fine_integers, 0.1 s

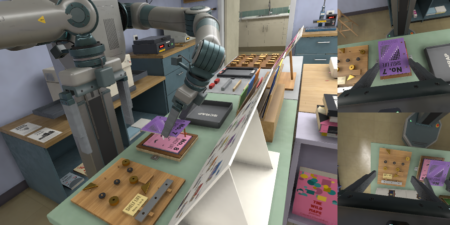R 504 -370 186, 0 0 -100, 0 100 0, 128. L 531 -132 91, -49 -2 -87, -4 100 1, 107. Camera 891 -651 431, -53 73 -42, 83 54 -11
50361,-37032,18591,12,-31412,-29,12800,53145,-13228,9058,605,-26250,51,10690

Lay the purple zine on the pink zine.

50366,-37045,18583,-10,-31404,-7,12800,53148,-13268,8848,582,-26197,138,9690
